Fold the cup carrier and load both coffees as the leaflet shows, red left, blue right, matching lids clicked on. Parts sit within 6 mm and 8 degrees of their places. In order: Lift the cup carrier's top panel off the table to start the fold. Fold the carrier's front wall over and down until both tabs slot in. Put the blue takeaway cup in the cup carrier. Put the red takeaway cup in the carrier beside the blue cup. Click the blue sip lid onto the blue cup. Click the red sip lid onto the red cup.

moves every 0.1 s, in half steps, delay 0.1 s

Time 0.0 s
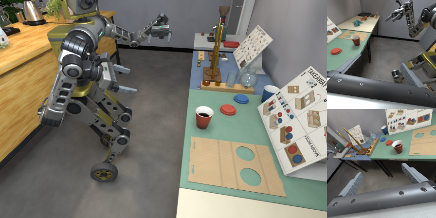C538 R469589408578548541532525409110e384620391 L493587520490540409402513516110e443605592

hold
B500500498
B500500491
B500500482
B500500472
L500500498 B500500464
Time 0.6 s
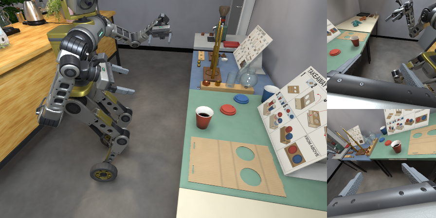C538 R467589406579548538530525408110e381620391 L494587517488540409403513519110e446605591

R498500498 B500500456
B500500448
B500500441
B500500435
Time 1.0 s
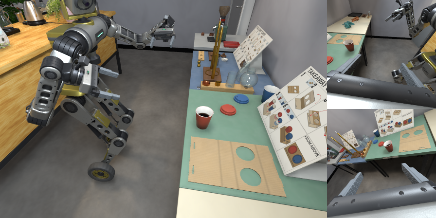C538 R455588397583548528518525405110e369620393 L496587503476540412406513531110e458605583

B500500430
L500500498 B500500425
B500500422
B500500420
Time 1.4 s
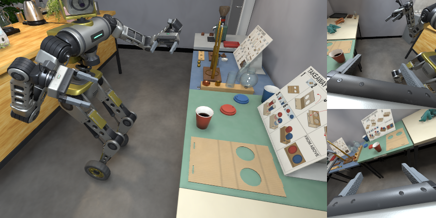C538 R434589385587548510497525403110e349620400 L496587481458540419414513550110e476605566

B500500418
R498500500 B500500418
B500500418
B500500420
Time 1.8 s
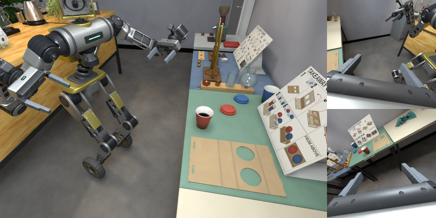C538 R406589378587548489474525407110e327621413 L490587455440540431429513570110e491605543

B500500423
R502500500 B500500427
B500500431
B500500437
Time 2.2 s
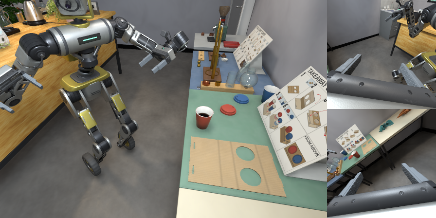C538 R379589377582548469453525415110e311621429 L479587432425541447447513584110e501605518

B500500444
B500500451
L502500502 B500500458
B500500466
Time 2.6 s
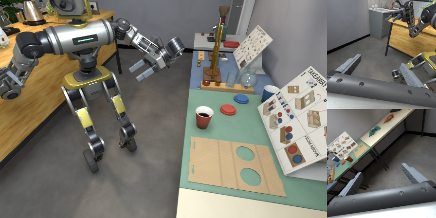C538 R360589380575548455439525425110e301621444 L467587418417541461463513592110e503605498

R502500500 B500500475
B500500484
R502500498 L502500500
B506500499
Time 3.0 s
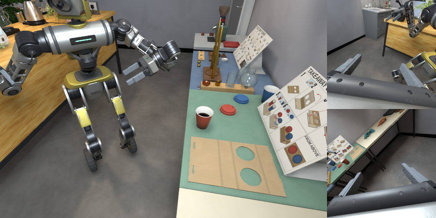C538 R351589383571548449433525430110e297620451 L461587412414541468470513595110e504605489

B517500501
B531500501
B543500501
B553500500
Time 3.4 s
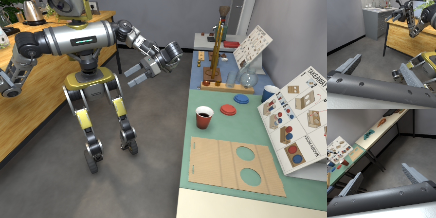C538 R354588378571548449433525430110e301620445 L465587406415541467470513595110e507605484

B559500500
B562500501
L500500500 B562500501
B560500501
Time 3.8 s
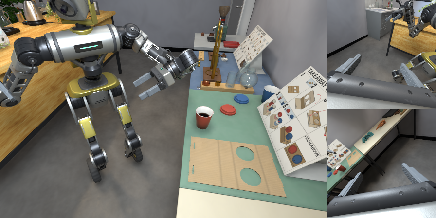C538 R368589356571548449433525430110e314620424 L478587385415541467470513595110e520605463

B554500501
B545500501
B534500500
B521500500
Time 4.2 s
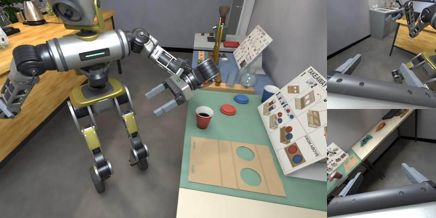C538 R380589336572548450433525430110e326620404 L491587365415540467470512594110e533605443

B509500501
B506500508
B511500521
B521501537
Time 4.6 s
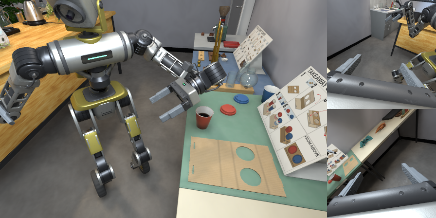C538 R384588331572548450434525429110e330620397 L494587361415541467469513594110e536605439

R504502499 L504502499 B530502551
R504500499 B537502561
R504500499 B541502568
B543502572
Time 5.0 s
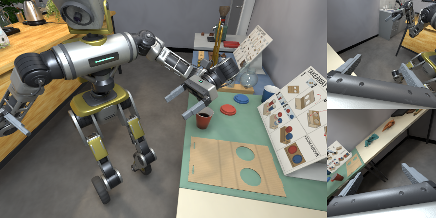C538 R407589317578548461445525421110e344620376 L512587363421541455456513589110e542605446

L500500502 B542503572
B540503568
L500500502 B535502560
B529501549
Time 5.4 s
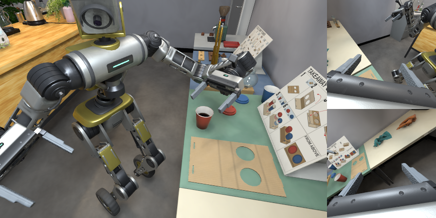C538 R445589302585548478463525411110e370620346 L538587369432540439438513577110e549605457

L498500500 B521501536
B512501521
R496500501
L496498497
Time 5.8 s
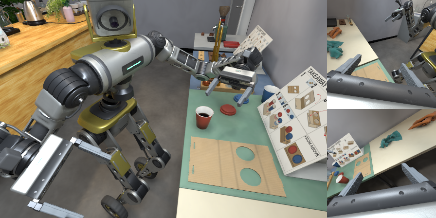C538 R467589298587548488473525407110e387620333 L551588375439540432430513570110e552605464

R496500499
hold
hold
hold
